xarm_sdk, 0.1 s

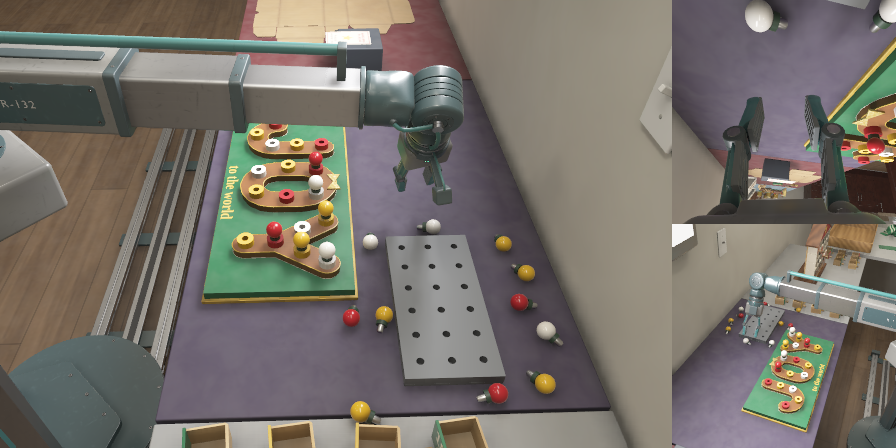R 586 -501 860, 30 27 -91, -82 56 -10, 39. Base. Camera -62 -899 1457, 54 49 -69, 67 -74 0
arm.set_servo_cartesian([585.8, -500.6, 859.7, -173.5, 23.2, -122.0])
arm.set_gripper_position(341)
base.move(0.0, 0.0, 0.0)

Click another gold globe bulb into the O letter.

arm.set_servo_cartesian([598.0, -563.6, 851.7, -174.3, 31.1, -126.9])
base.move(0.1, 0.0, 0.0)
